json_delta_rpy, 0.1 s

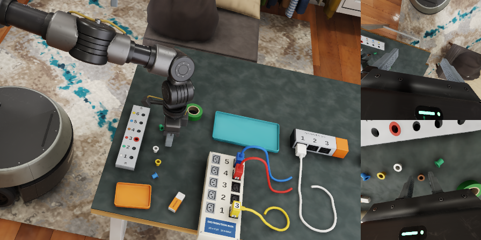R 673 -350 22, 0 0 -100, 0 100 0, 38. L 457 -3 289, 0 0 -100, 0 100 0, 110. Camera 585 -1223 1113, 8 65 -75, 99 3 14

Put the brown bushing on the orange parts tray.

{"right": {"position": {"x": -0.1, "y": -0.1, "z": -0.5}, "rotation": {"roll": 0.0, "pitch": 0.2, "yaw": 0.0}, "grip": 0.00}}
